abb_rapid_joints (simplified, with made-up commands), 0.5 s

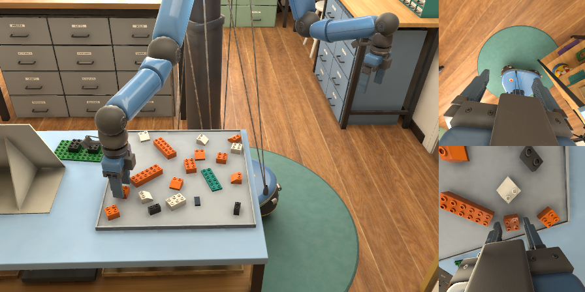R joints 61 36 53 0 -89 -100, 350 -704 899, 0 0 -100, 63 -78 0, 47. L joints 0 21 92 0 -113 0, 551 217 983, 0 0 -100, 0 -100 0, 94. Torso joints 770. Base. Camera 1158 -1092 1698, -58 55 -60, 67 74 2
T_ROB_R: MoveAbsJ [61.1,35.6,53.2,0.1,-88.8,-100.3], v10, fine, tool0;
T_ROB_R: g_MoveTo 47.4;
T_ROB_L: MoveAbsJ [0.2,21.0,92.3,0.0,-113.3,-0.2], v10, fine, tool0;
T_ROB_L: g_MoveTo 94.0;
Set_torso [770.5];
Set_base [0.0,0.0,0.0];

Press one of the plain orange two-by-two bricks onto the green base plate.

T_ROB_R: MoveAbsJ [61.1,36.1,50.0,0.1,-86.1,-100.2], v30, fine, tool0;
T_ROB_R: g_MoveTo 21.4;
Set_base [0.0,0.1,0.0];
